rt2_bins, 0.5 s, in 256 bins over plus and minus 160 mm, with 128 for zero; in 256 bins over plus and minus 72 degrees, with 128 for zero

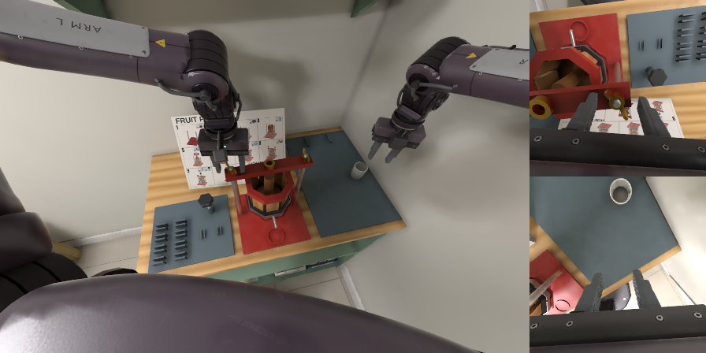R 588 -252 270, 0 0 -100, -11 -99 0, 40. L 436 171 303, 0 0 -100, -22 98 0, 54. Base. Head 11 54. Camera 128 14 730, 57 11 -82, 19 -98 0

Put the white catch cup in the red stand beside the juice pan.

0 138 126 154 129 136 70 75 162 161 130 128 128 168 89 128 128 128 128 128
